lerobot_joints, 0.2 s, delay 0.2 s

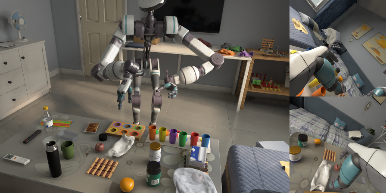R joints 72 29 -38 101 11 -99 68, 817 -200 315, 4 3 -100, 82 -57 1, 61, tips 22 4 153, 22 117 155, 8 54 93. L joints 80 51 -97 123 133 72 13, 656 81 328, 70 -71 -8, -71 -71 0, 90, tips 22 -3 153, 30 -113 155, 6 -113 154. Torso joints 347. Camera 2145 -167 967, -91 7 -41, 6 100 3
{"right_j1.pos": 71.6, "right_j2.pos": 28.6, "right_j3.pos": -37.8, "right_j4.pos": 101.5, "right_j5.pos": 11.3, "right_j6.pos": -98.9, "right_j7.pos": 67.6, "right_grip.pos": 52, "right_thumb_x.pos": 21.8, "right_thumb_y.pos": 3.9, "right_thumb_z.pos": 153.2, "right_index_x.pos": 21.8, "right_index_y.pos": 116.8, "right_index_z.pos": 154.6, "right_middle_x.pos": 8.4, "right_middle_y.pos": 54.4, "right_middle_z.pos": 93.2, "left_j1.pos": 80.3, "left_j2.pos": 51.4, "left_j3.pos": -97.1, "left_j4.pos": 123.2, "left_j5.pos": 132.7, "left_j6.pos": 72.3, "left_j7.pos": 13.2, "left_grip.pos": 76, "left_thumb_x.pos": 21.5, "left_thumb_y.pos": -2.8, "left_thumb_z.pos": 153.1, "left_index_x.pos": 30.3, "left_index_y.pos": -113.4, "left_index_z.pos": 154.6, "left_middle_x.pos": 6.1, "left_middle_y.pos": -113.4, "left_middle_z.pos": 154.4, "t1.pos": 347.5}

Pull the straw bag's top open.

{"right_j1.pos": 68.5, "right_j2.pos": 28.6, "right_j3.pos": -39.9, "right_j4.pos": 99.3, "right_j5.pos": 9.3, "right_j6.pos": -94.6, "right_j7.pos": 69.1, "right_grip.pos": 31, "right_thumb_x.pos": 21.7, "right_thumb_y.pos": 21.0, "right_thumb_z.pos": 153.2, "right_index_x.pos": 21.9, "right_index_y.pos": 98.6, "right_index_z.pos": 154.5, "right_middle_x.pos": 8.2, "right_middle_y.pos": 54.2, "right_middle_z.pos": 92.9, "left_j1.pos": 80.3, "left_j2.pos": 51.4, "left_j3.pos": -97.0, "left_j4.pos": 123.3, "left_j5.pos": 132.7, "left_j6.pos": 72.3, "left_j7.pos": 13.2, "left_grip.pos": 76, "left_thumb_x.pos": 21.5, "left_thumb_y.pos": -2.8, "left_thumb_z.pos": 153.1, "left_index_x.pos": 30.3, "left_index_y.pos": -113.6, "left_index_z.pos": 154.6, "left_middle_x.pos": 6.1, "left_middle_y.pos": -112.6, "left_middle_z.pos": 154.4, "t1.pos": 346.7}
